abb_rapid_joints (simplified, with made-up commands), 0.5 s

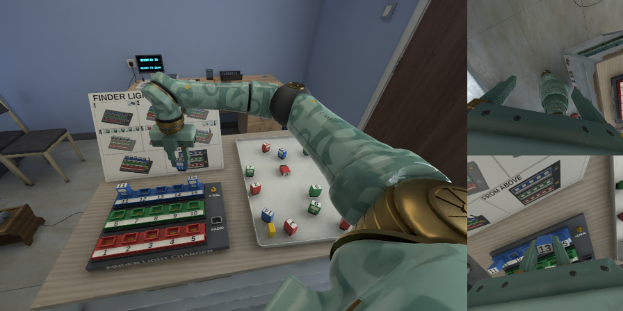R joints 101 39 -88 86 -127 114 55, 556 -226 117, -1 0 -100, -72 -70 0, 29. L joints -10 108 37 119 152 -118 98, 380 377 232, 0 0 -100, 34 -94 -1, 110. Torso joints 284. Base. Head -44 39. Camera 150 -59 471, 56 -54 -62, -69 -72 0
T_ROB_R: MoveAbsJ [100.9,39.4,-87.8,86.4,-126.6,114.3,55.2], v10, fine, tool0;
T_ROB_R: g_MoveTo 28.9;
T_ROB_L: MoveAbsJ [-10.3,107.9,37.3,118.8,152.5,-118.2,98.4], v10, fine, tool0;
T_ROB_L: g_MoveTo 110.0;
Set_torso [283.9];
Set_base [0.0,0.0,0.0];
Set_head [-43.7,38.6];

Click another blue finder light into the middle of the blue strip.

T_ROB_R: MoveAbsJ [101.5,28.2,-88.2,80.8,-125.5,113.1,50.1], v200, fine, tool0;
T_ROB_R: g_MoveTo 19.1;
Set_base [-0.1,0.1,0.0];
